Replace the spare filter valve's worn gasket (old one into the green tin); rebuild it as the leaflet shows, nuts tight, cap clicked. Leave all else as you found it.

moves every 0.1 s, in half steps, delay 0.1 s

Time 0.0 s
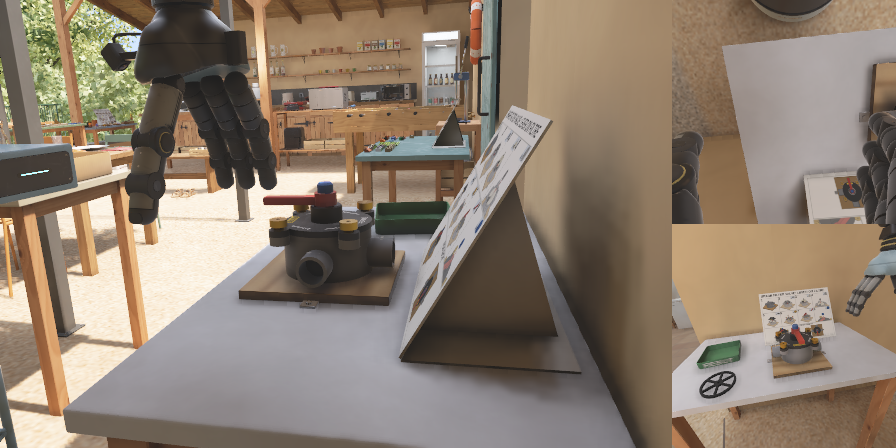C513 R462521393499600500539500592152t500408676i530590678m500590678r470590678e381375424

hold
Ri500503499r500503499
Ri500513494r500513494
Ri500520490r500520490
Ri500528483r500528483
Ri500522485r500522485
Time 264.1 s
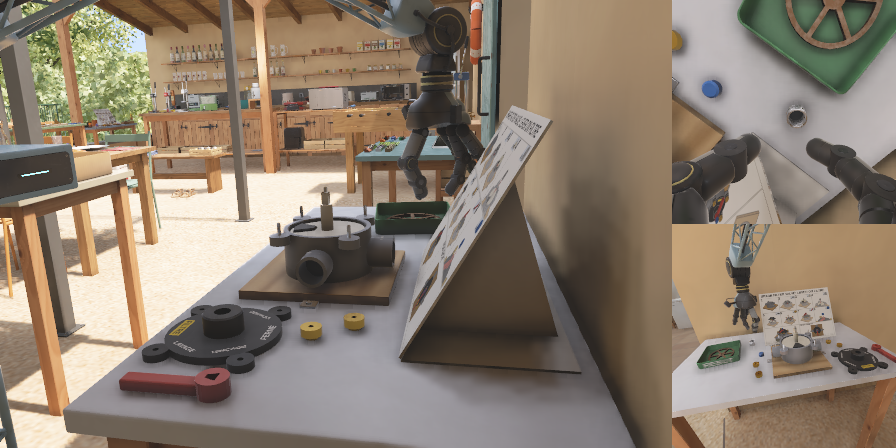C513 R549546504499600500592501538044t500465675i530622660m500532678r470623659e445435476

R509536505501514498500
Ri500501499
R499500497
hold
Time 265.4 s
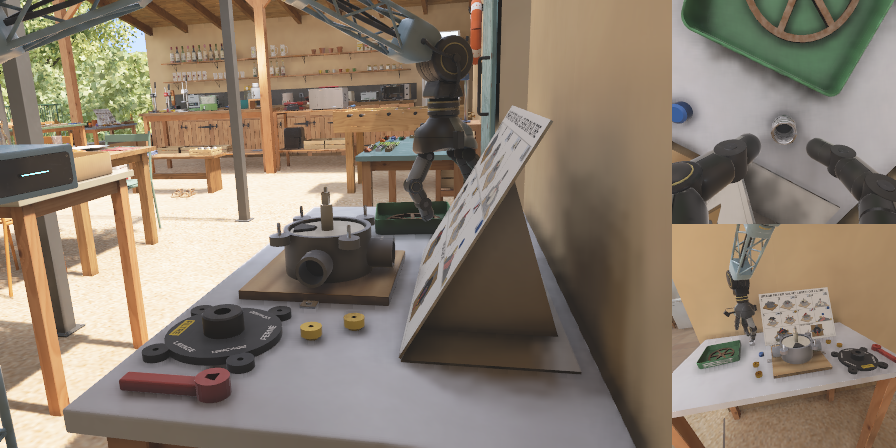C513 R552556505500600500596500527044t500465675i530625657m500532678r470623659e448443478

R501538498
R500526500
R500520500
R499512502
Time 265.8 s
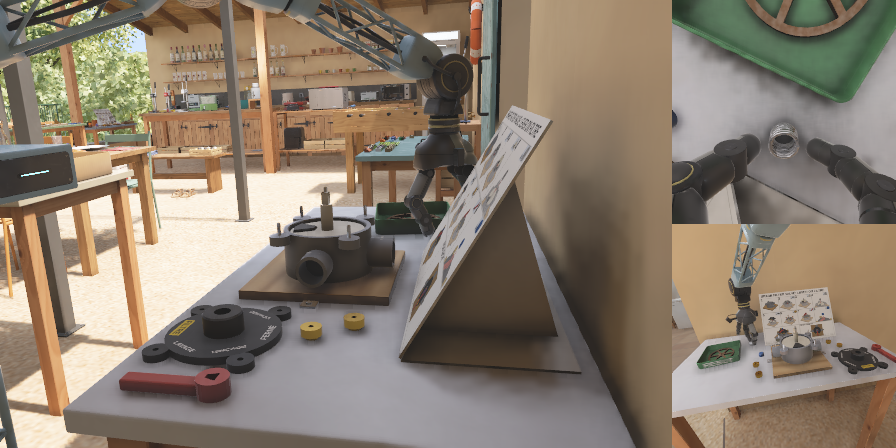C513 R552564505499600500596501527044t500465675i530625657m500532678r470623659e450448478

hold
hold
hold
R499498497t500501500m500499500r500502498
Rt500504500m500496500
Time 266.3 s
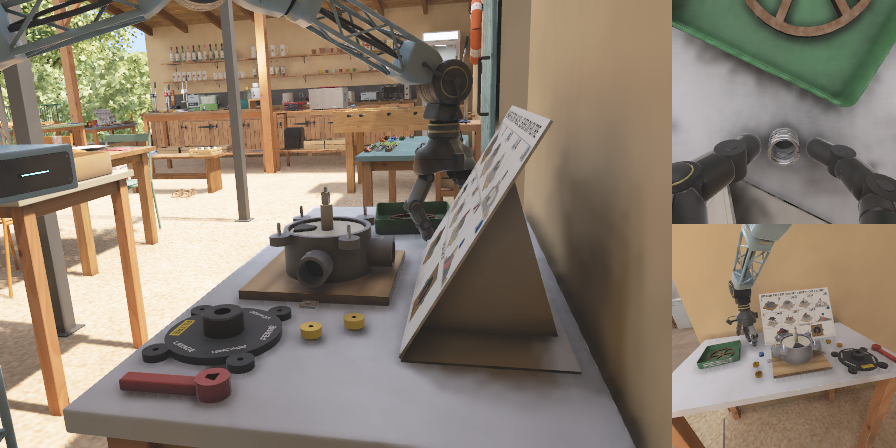C513 R552566505499600500596501527044t500465675i530625657m500532678r470623659e450448479

Rt500508500m500492500
Rt500510500m500490500
Rt500511500m500489500
Rt500501500i500499501m500497500
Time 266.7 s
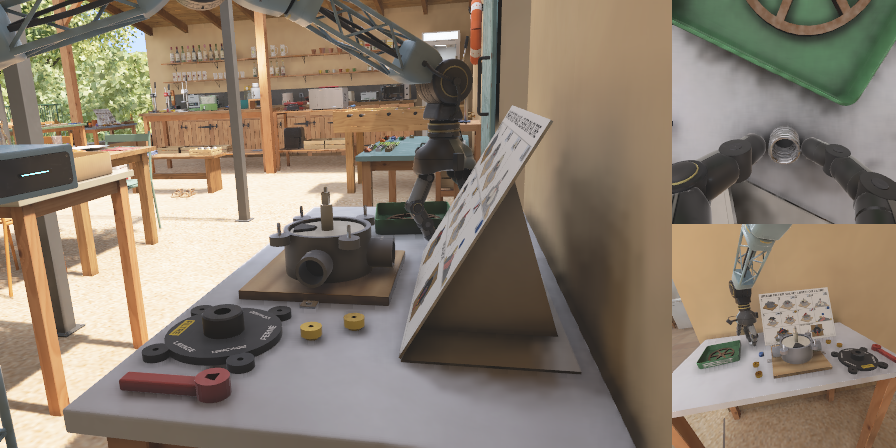C513 R551566505499600500596500527031t500471675i530625657m500526678r470622660e450448478

Rt500504498i500495505m500492497r500500499
Rt500508497i500493506m500485494r500496503
R500498500t500510496i500493506m500484493r500493506
R500484500501498498500t500512496i500492506m500483494r500494505
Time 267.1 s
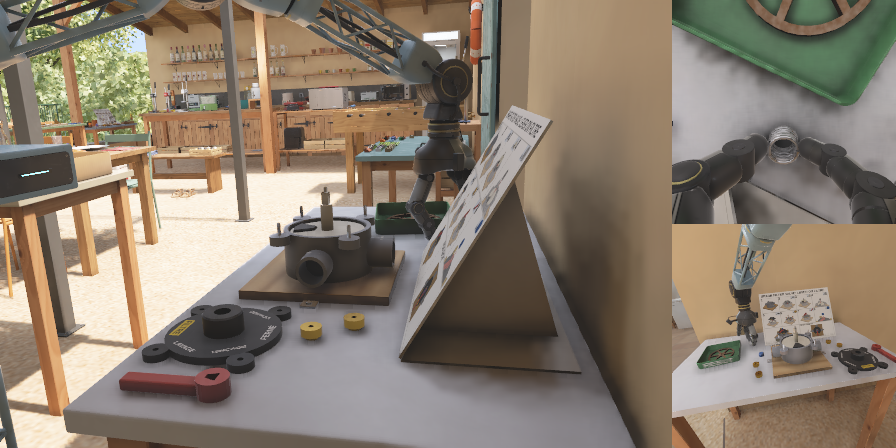C513 R551566505499600500596501527027t500473676i530621660m500523678r470618663e450448478

R498464499501494498500i500492506r500495503
R491428492500482500500i500492506r500496503
R480402486499468502500i500492505r500497502
R462392470500460500500i500492505
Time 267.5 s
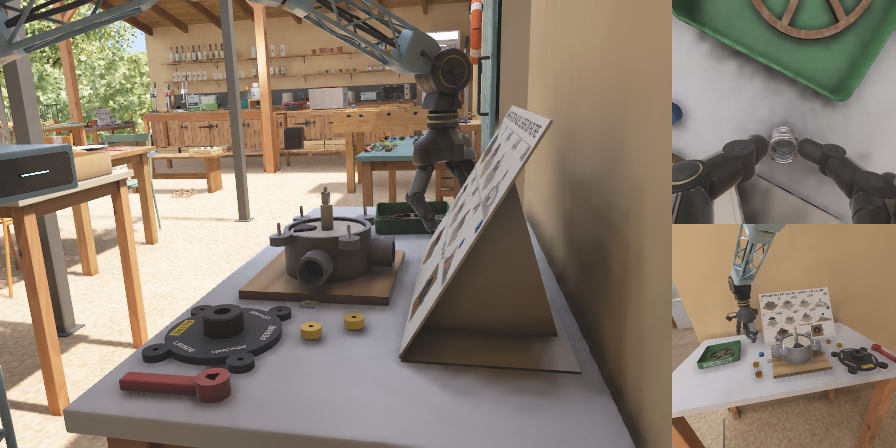C513 R551559505500600500595500532026t500473675i530612667m500523677r470608671e448443477

R442402456500458500500
R425422442500458500500i500493504
R413442435499458502500r500499501
R402454426499458502500
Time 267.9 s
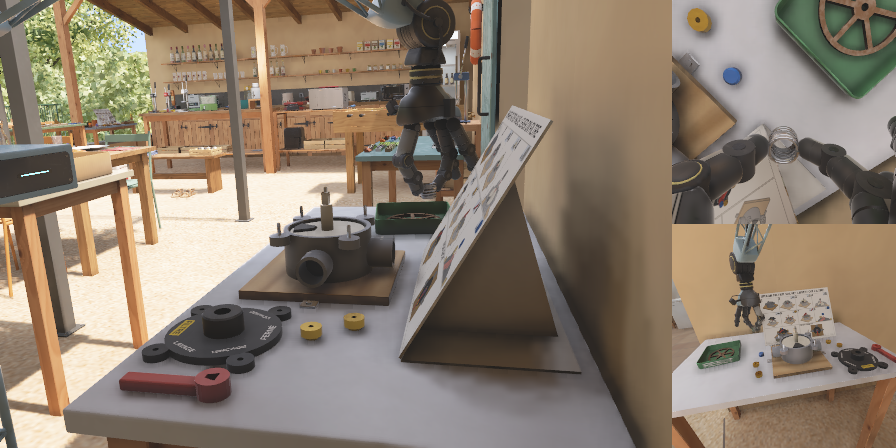C513 R541540497501600500582499557026t500473675i530604672m500523677r470608670e439421469

R398458421499456502500i500497501r500499500
R396460420499454502500
R396462420498454503500i500497501
R396462420498456503500i500496502e421426449
